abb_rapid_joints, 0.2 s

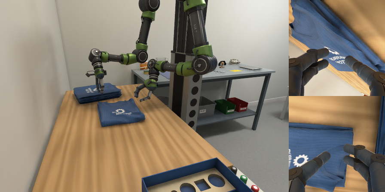R joints -7 7 93 -137 95 -81, 503 -86 927, 0 5 -100, 7 -100 -5, 22, tips 0 -20 145, 12 20 147, -12 19 147. L joints -69 -26 113 -29 -107 17, 287 62 892, 68 -10 -73, -33 84 -42, 28, tips 0 23 145, 12 -22 146, -12 -22 146. Torso joints 748. Base. Camera 675 995 1284, -39 -85 -35, -91 42 0
T_ROB_R: MoveAbsJ [-7.1,7.4,93.0,-137.0,95.2,-80.8], vmax, fine, tool0;
T_ROB_R: g_MoveTo 22.2;
T_ROB_R: Set_thumb [0.0,-20.1,145.2];
T_ROB_R: Set_index [11.5,19.7,146.9];
T_ROB_R: Set_middle [-11.5,18.5,146.7];
T_ROB_L: MoveAbsJ [-68.6,-25.7,113.5,-28.6,-107.0,16.8], vmax, fine, tool0;
T_ROB_L: g_MoveTo 27.9;
T_ROB_L: Set_thumb [0.0,22.9,145.0];
T_ROB_L: Set_index [11.5,-22.1,146.2];
T_ROB_L: Set_middle [-11.5,-22.0,146.4];
Set_torso [747.5];
Set_base [0.0,0.0,0.0];

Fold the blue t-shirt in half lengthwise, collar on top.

T_ROB_R: g_MoveTo 21.7;
T_ROB_R: Set_thumb [0.0,-19.8,145.7];
T_ROB_R: Set_index [11.5,19.9,147.1];
T_ROB_R: Set_middle [-11.5,19.2,146.8];
T_ROB_L: MoveAbsJ [-72.5,-26.2,112.2,-32.3,-106.5,12.3], vmax, fine, tool0;
T_ROB_L: g_MoveTo 27.7;
T_ROB_L: Set_thumb [0.0,22.2,145.0];
T_ROB_L: Set_index [11.5,-22.5,146.3];
T_ROB_L: Set_middle [-11.5,-22.6,146.6];
Set_base [0.0,-0.1,0.0];
